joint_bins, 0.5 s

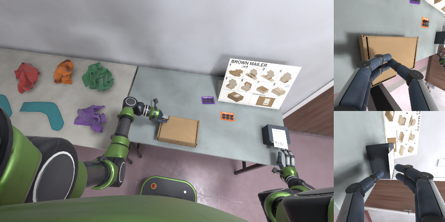R joints 71 15 41 50 -53 -101, 418 -597 859, 99 0 -17, 17 0 99, 25, tips 0 -22 146, 12 20 146, -12 21 147. L joints 6 3 75 73 -91 67, 485 81 916, 14 -55 -82, -12 -83 54, 0, tips 0 4 145, 12 -4 146, -12 -4 146. Torso joints 798. Base. Camera 95 9 1785, 46 8 -89, 17 -99 0

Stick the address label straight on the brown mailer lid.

116 138 110 135 140 128 51 128 128 128 128 128 128 128 128 128 128 128 129 128 128 128 1 128 129 129 128 128 128 128 127 128 128 128 128 128
